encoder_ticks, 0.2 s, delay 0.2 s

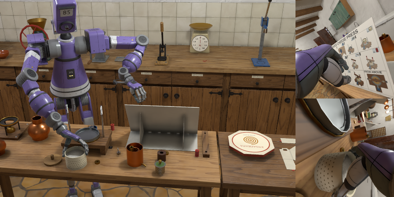R joints 93 19 -132 56 12 5 44, 637 -98 880, 56 -14 -82, 22 98 -2, 96, tips 16 -11 122, 21 113 119, 4 112 123, -12 112 119. L joints 17 88 -44 135 -16 -63 106, 398 359 1011, 46 16 -87, -84 -26 -48, 17, tips 15 -31 124, 21 -63 125, 4 -63 125, -13 -64 122. Torso joints 523. Base. Camera 2238 -241 1959, -85 30 -43, 34 94 -2
3104,2263,549,2690,2187,2105,2550,96,16,-11,122,21,113,119,4,112,123,-12,112,119,2237,3049,1543,3581,1870,1326,3259,17,15,-31,124,21,-63,125,4,-63,125,-13,-64,122,523,0,0,2048

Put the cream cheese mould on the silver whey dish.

3112,2265,545,2700,2188,2102,2552,89,15,19,125,21,98,123,4,93,125,-12,105,121,2236,3050,1543,3581,1869,1326,3260,17,15,-31,124,21,-63,125,4,-63,125,-13,-64,122,523,0,0,2048
